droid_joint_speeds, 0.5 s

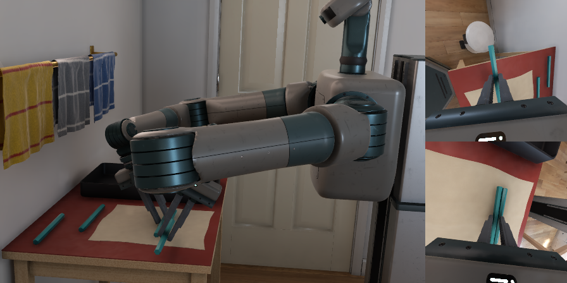R joints 79 14 -87 82 103 -99 -20, 532 -11 23, -44 0 -90, -90 0 44, 20. L joints 89 40 -102 144 54 -90 16, 484 161 56, 44 0 -90, 90 0 44, 15. Torso joints 615. Base. Camera 272 1220 539, 10 -97 -23, -99 -11 3

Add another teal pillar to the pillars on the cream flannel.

[0.07, -0.03, 0.05, -0.08, 0.05, -0.08, -0.03, 0.85, 0.00, 0.00, 0.00, 0.00, 0.00, 0.00, 0.00, 0.92, 0.000, 0.000, 0.000, 0.000]
